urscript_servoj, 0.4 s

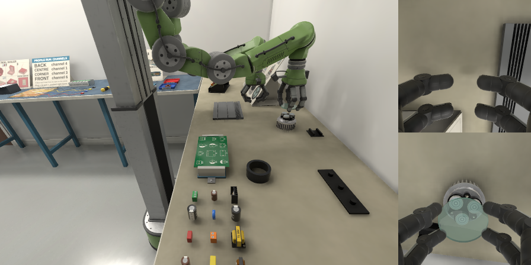R joints -17 12 45 52 126 140 42, 559 -52 102, 1 0 -100, -20 98 0, 47, tips 19 -34 146, 18 29 146, -18 29 146, -18 -32 146. L joints -14 -20 58 72 55 -141 67, 444 109 60, 0 0 -100, -100 2 0, 24, tips 18 20 130, 18 -20 131, -18 -20 131, -18 20 131. Torso joints 777. Base. Camera 273 -784 413, -12 85 -51, 99 9 -8
servoj([-0.2963, 0.2155, 0.7840, 0.9045, 2.2033, 2.4356, 0.7320]) # right
rq_move(160) # right
set_thumb([0.019, -0.034, 0.146]) # right
set_index([0.018, 0.029, 0.146]) # right
set_middle([-0.018, 0.029, 0.146]) # right
set_ring([-0.018, -0.032, 0.146]) # right
servoj([-0.2398, -0.3555, 1.0151, 1.2502, 0.9526, -2.4572, 1.1684]) # left
rq_move(207) # left
set_thumb([0.018, 0.020, 0.130]) # left
set_index([0.018, -0.020, 0.131]) # left
set_middle([-0.018, -0.020, 0.131]) # left
set_ring([-0.018, 0.020, 0.131]) # left
set_torso([0.777])
set_base([0.000, 0.000, 0.0000])

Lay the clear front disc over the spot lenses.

servoj([-0.2958, 0.2257, 0.7431, 0.9107, 2.2328, 2.3985, 0.7586]) # right
rq_move(190) # right
set_thumb([0.018, -0.028, 0.145]) # right
set_index([0.018, 0.017, 0.143]) # right
set_middle([-0.018, 0.018, 0.144]) # right
set_ring([-0.018, -0.018, 0.143]) # right
servoj([-0.2401, -0.3571, 1.0168, 1.2512, 0.9527, -2.4578, 1.1689]) # left
set_thumb([0.018, 0.021, 0.130]) # left
